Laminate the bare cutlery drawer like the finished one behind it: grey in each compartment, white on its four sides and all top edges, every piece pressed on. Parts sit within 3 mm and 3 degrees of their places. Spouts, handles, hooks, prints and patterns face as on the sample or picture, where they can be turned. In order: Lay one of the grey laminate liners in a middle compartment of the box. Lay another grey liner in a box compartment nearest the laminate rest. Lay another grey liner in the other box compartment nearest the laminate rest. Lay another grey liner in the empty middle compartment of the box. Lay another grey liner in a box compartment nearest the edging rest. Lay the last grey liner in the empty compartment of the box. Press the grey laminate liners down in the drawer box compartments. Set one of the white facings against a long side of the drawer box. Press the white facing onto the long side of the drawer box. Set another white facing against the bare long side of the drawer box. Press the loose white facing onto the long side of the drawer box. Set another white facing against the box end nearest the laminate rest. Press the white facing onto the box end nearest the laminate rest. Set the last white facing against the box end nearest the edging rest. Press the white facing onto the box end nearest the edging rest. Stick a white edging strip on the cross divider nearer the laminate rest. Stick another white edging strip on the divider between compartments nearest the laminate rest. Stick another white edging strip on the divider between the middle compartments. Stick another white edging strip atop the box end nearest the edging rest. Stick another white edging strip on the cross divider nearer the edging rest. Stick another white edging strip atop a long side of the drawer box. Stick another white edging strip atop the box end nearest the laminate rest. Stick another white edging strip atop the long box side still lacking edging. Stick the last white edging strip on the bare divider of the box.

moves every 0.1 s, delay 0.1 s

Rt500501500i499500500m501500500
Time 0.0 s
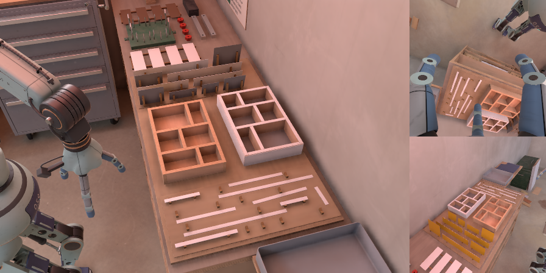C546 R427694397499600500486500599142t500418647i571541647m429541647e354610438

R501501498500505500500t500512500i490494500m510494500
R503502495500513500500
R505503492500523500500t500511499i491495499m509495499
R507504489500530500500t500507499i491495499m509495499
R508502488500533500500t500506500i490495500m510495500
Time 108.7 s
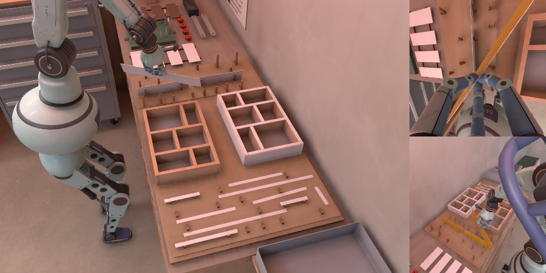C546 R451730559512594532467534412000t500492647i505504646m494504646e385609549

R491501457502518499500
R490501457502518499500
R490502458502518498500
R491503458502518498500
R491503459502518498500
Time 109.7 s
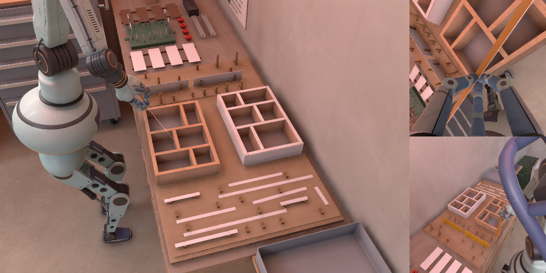C546 R441733512540589523422546458000t500492647i505504646m494504646e385609541

R490513455501518497500
R490515457501516498500
R493513465500512498500
R495510476500508499500
R497506488
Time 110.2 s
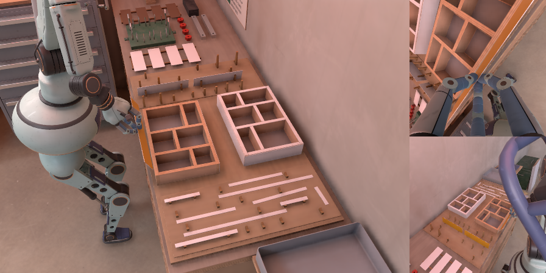C546 R437739493549586514416551479000t500492647i505504646m494504646e389612529

R499502497499502500500
hold
hold
hold
hold
R501509500501499499500
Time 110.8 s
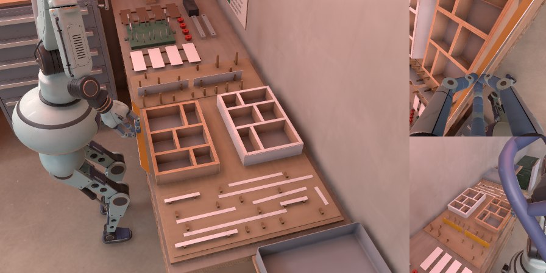C546 R436740491549586512416551481000t500492647i505504646m494504646e390613527

R503519500501499497500
R504526500501500496500
R503528501501500496500
R503525501501499497500
R503520501501499498500
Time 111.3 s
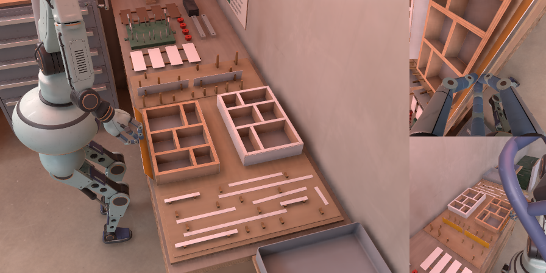C546 R438752491554583514419556481000t500492647i505504646m494504646e398620513

R502513501
R501508501
R500504500
hold
hold
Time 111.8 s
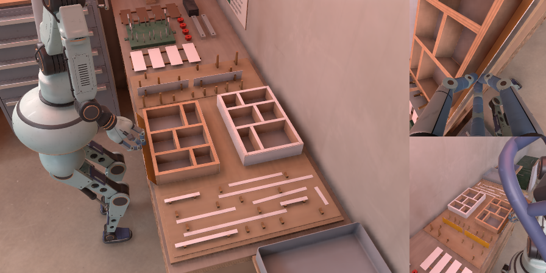C546 R439757491555582515420557481000t500492647i505504646m494504646e401623509

hold
R500501500499501504500t500505498i494496497m505497497
R500502500497501507500t500501500i499500500m501500500
R500503500t500498500i502501500m498501500
R500504500t500495500i504502500m496502500
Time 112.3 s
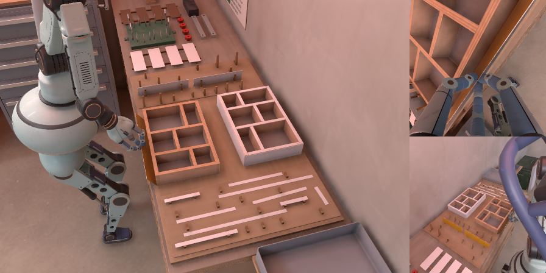C546 R438757491551585513417552481000t500492647i506505647m493505646e401622511

R500504500t500492500i506503500m495502500
R500503500t500491500i507502500m494502500
Rt500492500i505501500m496501500
Rt500494501
Rt500496501
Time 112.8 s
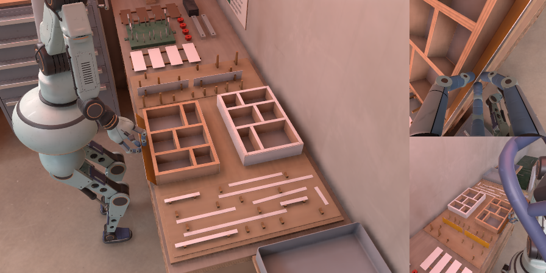C546 R438759491550586512416551480014t500484646i513508647m487508646e401622511

hold
Rt500500501
Rt500503500
hold
Rt500503500
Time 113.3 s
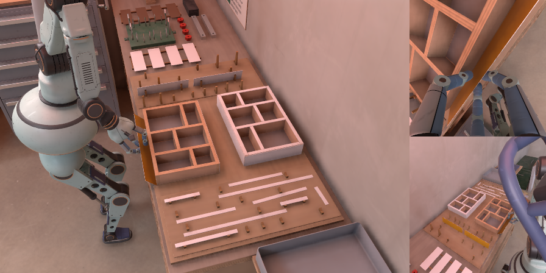C546 R438759491550586512416551480017t500482647i513508647m487508646e402622511

hold
hold
R501496500500500499500
R501493501501500497500
R501491501501500496500
R501491500501500496500
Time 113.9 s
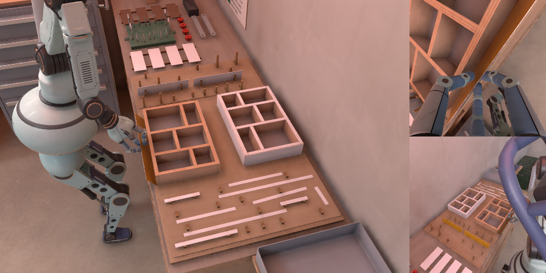C546 R438757491552584513418554481015t500485647i513508647m487508646e400621511

R503492501501500497500
R503493501501500498500
hold
R501498500
hold
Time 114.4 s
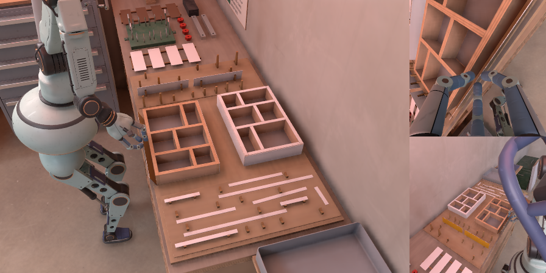C546 R439753492555582514420557481015t500485647i513508647m487508646e399620513

hold
R504499501
R507498501
R509498502
R508500502
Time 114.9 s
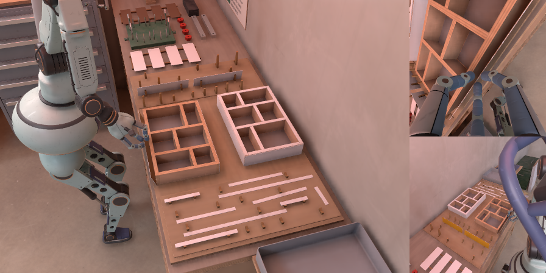C546 R441753492555582514420557481015t500485647i513508647m487508646e399620514

R505503502501502500500
R501506501502503500500
R499507501503505500500
R499507501505507501500
R500507502508511502500t500502499
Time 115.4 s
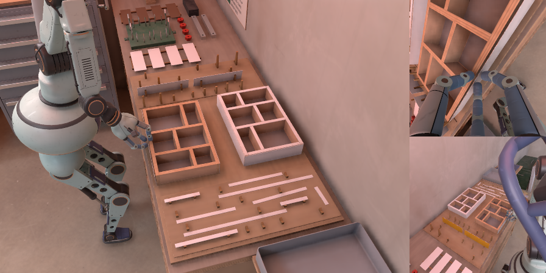C546 R443754493556582513419558487016t500483647i513508647m487508646e401621513

R500506503510514503500
R500505504510515504500t500505498
R501505504511516504500
R501504504512516505500t500507498
R501504504511516505500t500507498
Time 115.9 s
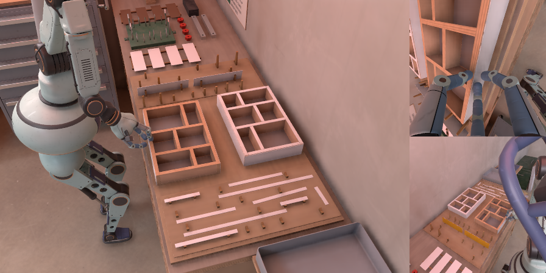C546 R443754494557581513419554520018t500481647i513508647m487508646e401621513

R501504502507511503500t500509498
R500505501
Rt500510497m496497501
Rt500511497m496496502
R500505500500499502500t500510496i501501500m494497502
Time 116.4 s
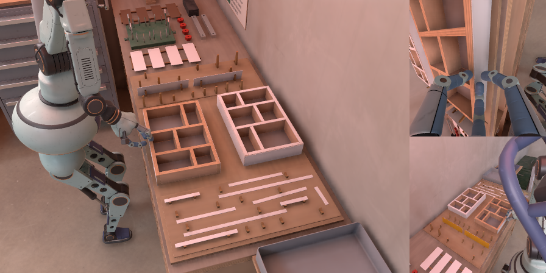C546 R443754495557581513421551534017t500481648i513508647m490510646e401621514

R500505499496493501500m493497502
R500505498491487499500t500511495m492496501
R499504497489484498500m492496501
R499502497488483499500t500511495m493496501
R498495497491487499500
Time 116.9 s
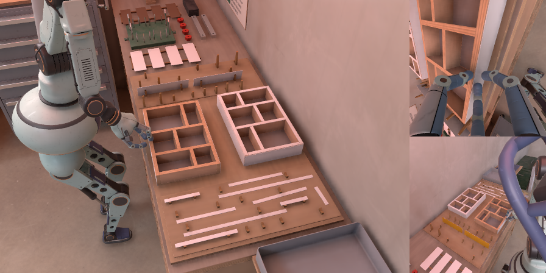C546 R443754494557581513418556507019t500482647i514508647m484508647e401621513

R498488500495492500500t500511496
R500483507497492501500t500506497
R503481518498488502500t500495502m503502499
R507483531498480504500t500492503m504503499
R509487541497473506500t500493503m504502499
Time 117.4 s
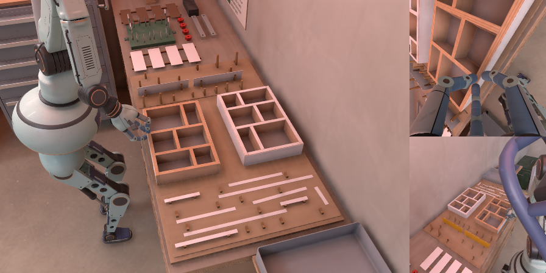C546 R444746501550584521417554484016t500487645i514509647m483507647e397616524

R510490546496470506500t500496502
R510492546496470505500
R510494546495470504500m501500500
R511496546495470504500
R510498546495470503500
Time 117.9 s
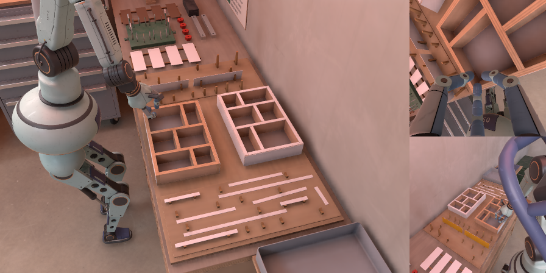C546 R449742523528590533432543440018t500483647i514509647m485508646e396613535

R510500545494470502500
R510500546494469501500
R510501545494470501500
R510502545494471501500
R510503546494471500500
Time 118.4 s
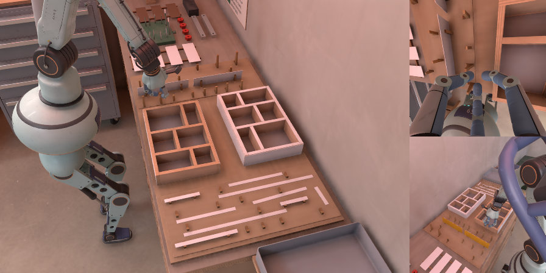C546 R453743548505595531475531409018t500483647i514509647m485508646e399614543

R510504548494471499500
R509505546495472499500
R508505538496478499500
R506505528498485499500
R503503514499493499500
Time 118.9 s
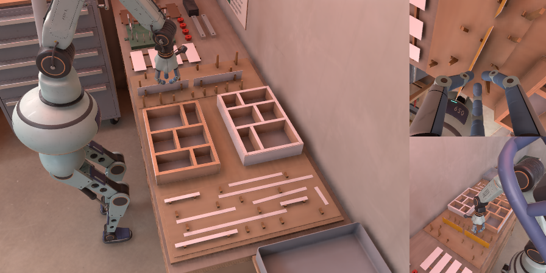C546 R459745571493598520523521405018t500483647i514509647m485508646e407618553

R500501504
hold
hold
hold
R500508501501500499500
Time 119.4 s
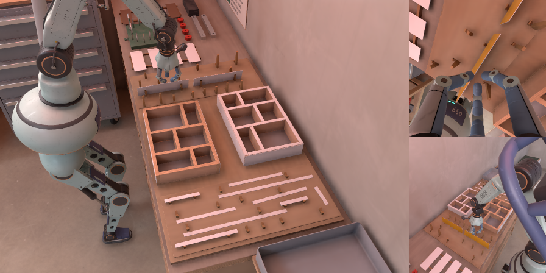C546 R459746572493598520525521405018t500483647i514509647m485508646e407618554

R499515502
R499516502501501500500
R498513503
R499510504
R499509504
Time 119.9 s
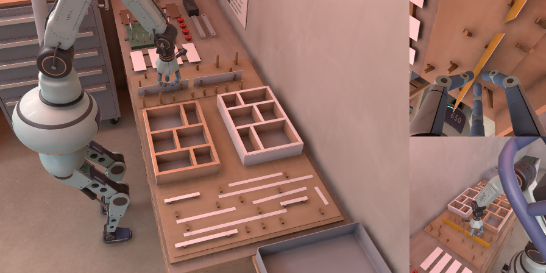C546 R458753574494598521524522405018t500483647i514509647m485508646e412620555

hold
R500502501
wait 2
Rt500505500i496497500m504498500
hold
Rt500506500i495497500m504498500
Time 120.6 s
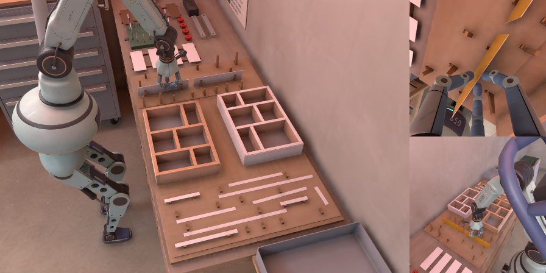C546 R458754574494598521524522405014t500486647i513508647m487507647e413621555

Rt500506500i495497500m504498500
Rt500505500i495497500m504498500
Rt500506500i497498500m505497500
Rt500501499i500499499m505497499
Rm505496499
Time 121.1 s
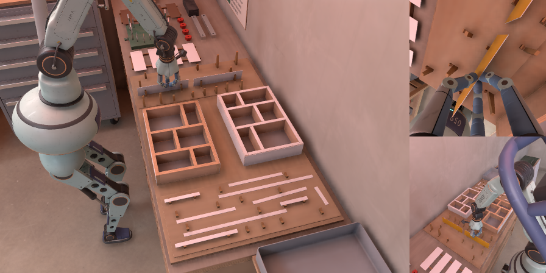C546 R458754574494598521524522405004t500491648i509505648m491506647e413621555

Rt500506497i494496497m504497497
Rt500510496i490494495m507495495
Rt500513494i486492492m511493492
Ri488492493
hold
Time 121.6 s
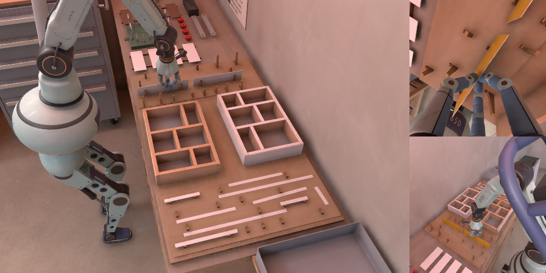C546 R458754574494598521524522405000t500492647i506505647m494505646e413621555

Rm510492493
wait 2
R500489497
R501478495500499500500
R502469494
R502464494500497500500
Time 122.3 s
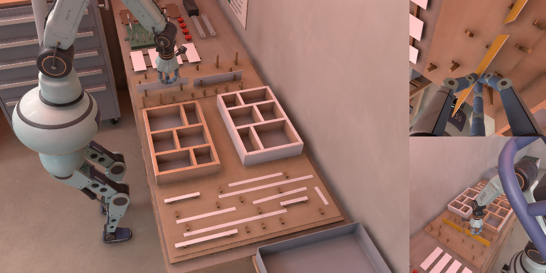C546 R458748573494598521525522406000t500492647i506505647m494505646e410619554

R501457494501493500500
R500451495501489501500m509493494
R500448495501483501500
R500451495501478502500
R500461493502472503500
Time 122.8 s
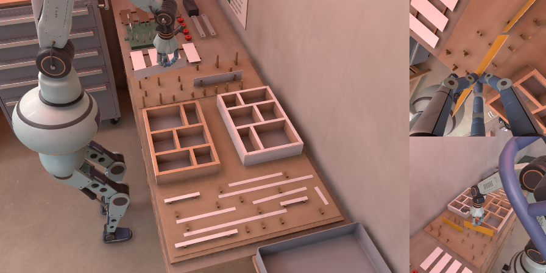C546 R459723570490597521543523413000t500492647i506505647m494505646e395612551

R501472492502468504500
R501482493501467504500
R500488493501466504500
R500493493501466504500
R500496493501467504500
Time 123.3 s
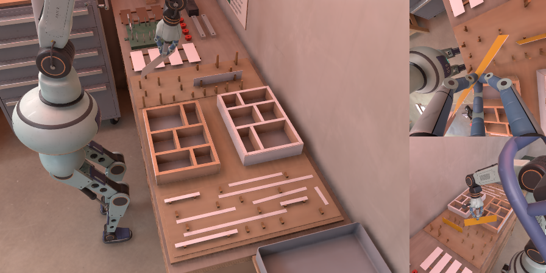C546 R458710566473595512583530453000t500492647i506505647m494505646e396613551

R500497493501467504500
R499498493501467504500
R499500493500467503500
R499501493499467503500
R499502494499467503500
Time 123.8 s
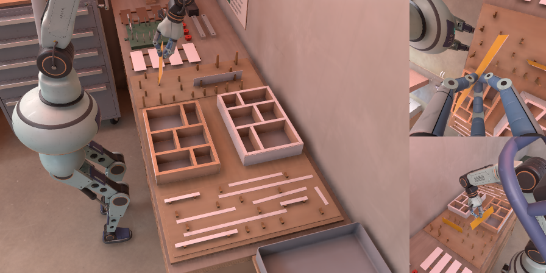C546 R457709561464593491592537516000t500492647i506505647m494505646e402615554

R498504494499466503500
R498505494498466503500
R498506494498467503500
R498509494498467503500
R497511494497467502500t499511494i490492493m508492494
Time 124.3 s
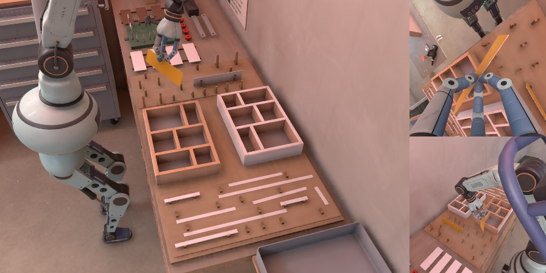C546 R457712557470591470567542561000t500492647i506505647m494505646e401615556

R498514493497466502500t499511494
R497518493497467502500t499511494
R497525492497467501500t499511494
R497530492497467501500t499511494
R497537492496469501500t499511494
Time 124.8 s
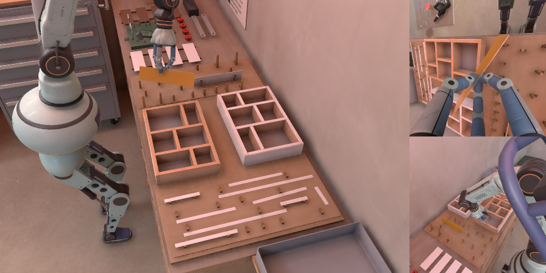C546 R456722552491588453517548586000t500493647i506505646m494505646e398614557

R497541493497472500500t499511494
R498536494498478500500t498511494
R498526496499485500500t498511494m508493495
R499513498500493500500t498511494
Rt498511494
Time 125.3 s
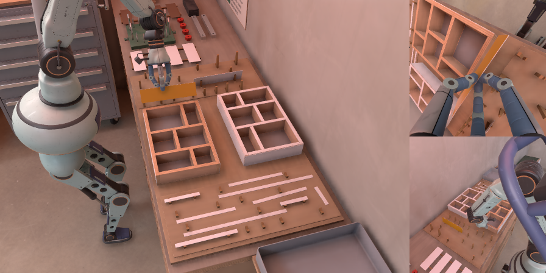C546 R455740549511586450480551583000t500493647i506505646m494505647e402616560

Rt498511494
R500500500t498511494m509492494
Rt498511494
Rt498511494
Rt498511494m508493494
Rt498511494
R500501500t498511494
R500509498t498511494
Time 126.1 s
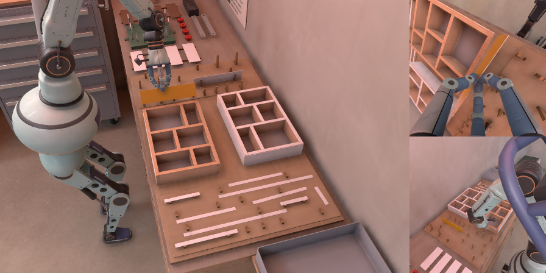C546 R455740549511586450481551584000t500493647i506505646m494505646e402616560

R500518497500499499500t498511494
R501525496t498511494
R500527495t498511494
R500524496t498511494
R500519497t498511494
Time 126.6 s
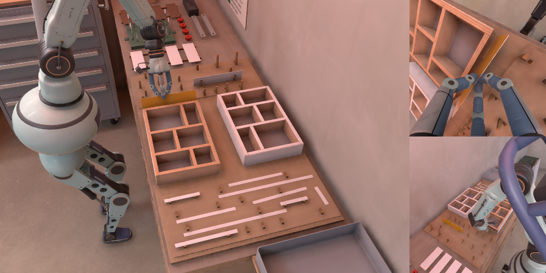C546 R455750547512586450480551583000t500493647i506505646m494505646e409620563

R501513498t498511494m508493495
R500509498t498511494
Rt498511494
R500501500t498511494
Rt498511495m508492495
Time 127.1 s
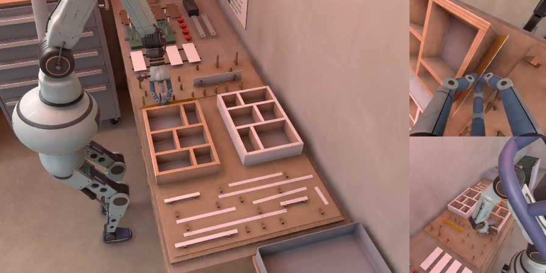C546 R455757546512586450480551583000t500493647i506505646m493505646e415624564

Rt498511495
Rt499509496i493494495m506494496
R500502500501500500500t500503499i498498499m502498499
R500503501502500501500t500499500i501501500m499501500
R500504501502500501500t500497500i503501500m497502500
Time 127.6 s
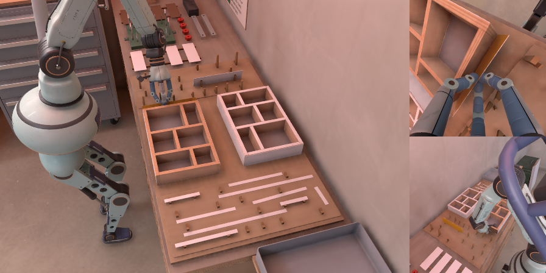C546 R455757546512586451480551584001t500492647i506505647m493506647e415624564

R500505501t500495499i504502499m495502499
R500504500t500491499i507502499m493503499
R500503500t500491500i507502500m494502500
Rt500492501i504501501m497500501
Rt500494501i501500501
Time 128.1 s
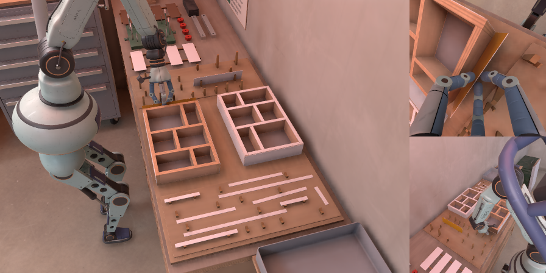C546 R455758547511587452480549585015t500485646i513508646m487509646e416624564

hold
Rt500502500
hold
Rt500504500
hold
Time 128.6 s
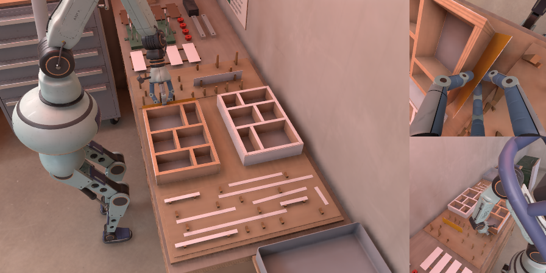C546 R455759547511587452480549585016t500484647i513508647m486508647e416624564

hold
R500496500498500499500
R500493500495500499500
R500492499494500499500
R501492499495500499500
R501492497496500499500
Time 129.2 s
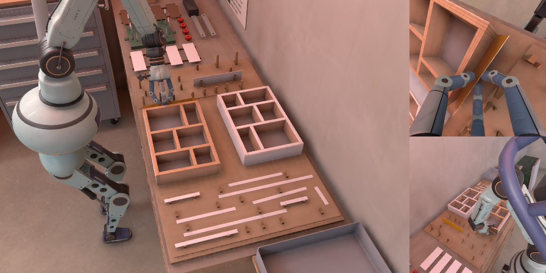C546 R455756547512583446481555581015t500485647i513508647m486508647e415624566

R500494497497500499500
R500497498
hold
hold
R500500500
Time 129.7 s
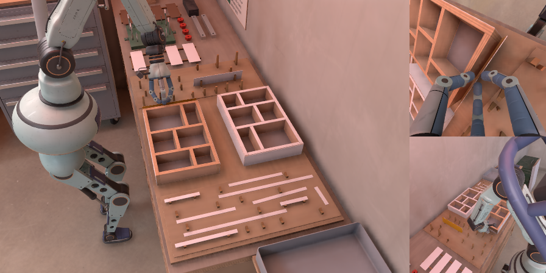C546 R456753545513582444481558579015t500485647i513508647m486508647e414623566

hold
R501499496
R502498493
R502498491
R502499492
R501502495499498501500
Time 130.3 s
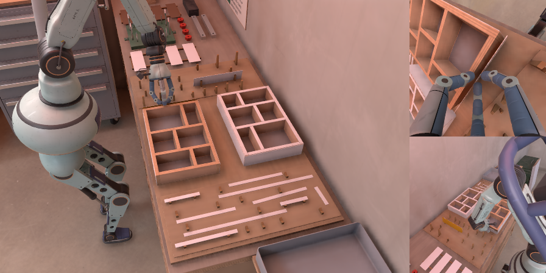C546 R456753542513582444481558579015t500485647i513508647m486508647e414623564

R500506499499496502500
R499508500499495504500
R498508500499493505500
R498508499499489508500
R498507498499486510500t500505499
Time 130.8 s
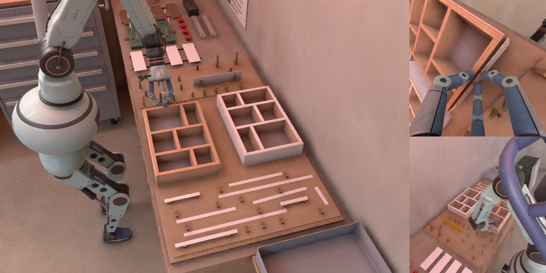C546 R456754542514581443473559576018t500481647i513508647m486508647e415624565

R498506497499485511500t500507499
R498506496499484512500t500508498
R498506496499484513500t500509498
R498507497499484512500t500510497
R499507498500490508500t500511497
